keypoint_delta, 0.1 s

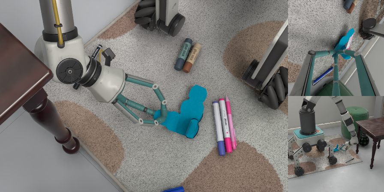R 22 859 279, 70 68 -21, 61 -73 -32, 0, tips 0 -7 198, 3 3 197, -4 3 198. Base. Camera 916, -2 93 36, 100 2 0

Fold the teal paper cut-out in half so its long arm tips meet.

R495480492456536507490513490t500518492i481488490m523487488 B500500500
